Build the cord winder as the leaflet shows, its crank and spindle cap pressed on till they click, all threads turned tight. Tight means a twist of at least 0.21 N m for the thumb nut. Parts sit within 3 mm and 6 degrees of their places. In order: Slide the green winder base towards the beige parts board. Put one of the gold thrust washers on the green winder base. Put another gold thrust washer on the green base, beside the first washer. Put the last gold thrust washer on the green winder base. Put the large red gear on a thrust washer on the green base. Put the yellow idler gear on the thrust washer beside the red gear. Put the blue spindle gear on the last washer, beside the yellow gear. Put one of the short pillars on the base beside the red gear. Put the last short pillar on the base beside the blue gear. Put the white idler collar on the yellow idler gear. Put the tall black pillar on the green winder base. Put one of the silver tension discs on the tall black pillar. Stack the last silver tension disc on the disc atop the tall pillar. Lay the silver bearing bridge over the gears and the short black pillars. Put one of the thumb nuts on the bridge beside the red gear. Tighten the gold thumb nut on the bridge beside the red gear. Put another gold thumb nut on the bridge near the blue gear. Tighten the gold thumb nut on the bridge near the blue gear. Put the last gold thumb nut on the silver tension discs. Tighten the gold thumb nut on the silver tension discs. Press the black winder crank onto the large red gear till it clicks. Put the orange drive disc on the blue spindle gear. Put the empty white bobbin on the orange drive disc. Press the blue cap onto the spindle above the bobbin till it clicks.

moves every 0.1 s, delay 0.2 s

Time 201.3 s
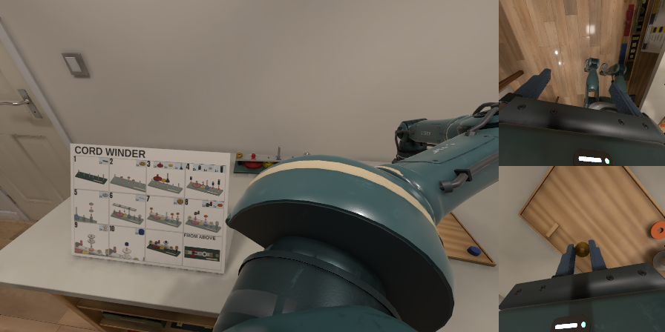C535 R627607368524595480434500425026e591529313 L407542193500600500542500591110e440498126 E434534

R452491539500473500500
R453489538500474500500e489495519
R453486538500474501500e489499519
R453484538500474501500e488500520
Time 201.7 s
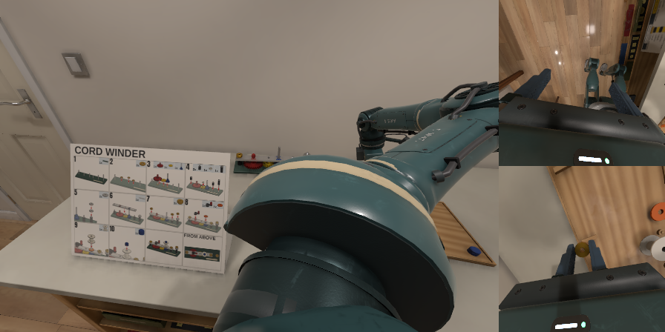C535 R606603386530595491470500404026e586525322 L407542193500600500542500591110e440498126 E434534

R453485537500475500500e486500521
R452488538500474500500e484503523
R452491539500473500500e482506525
R451494540501473500500e480508526
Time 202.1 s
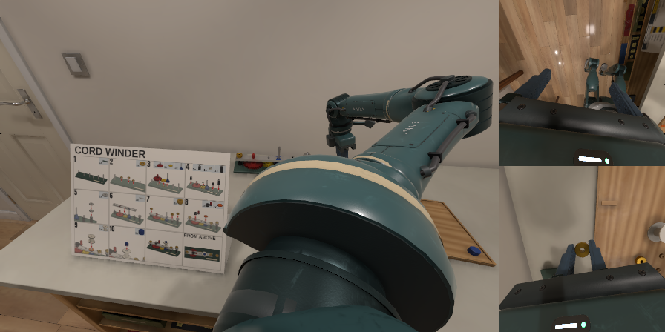C535 R582596406531595504516499401026e579525331 L407542193500600500542500591110e440498126 E434534

R450497540501474501500e478512526
R451500538501474501500e476515527
R455503535501475500500e476516524
R465508527501481500500
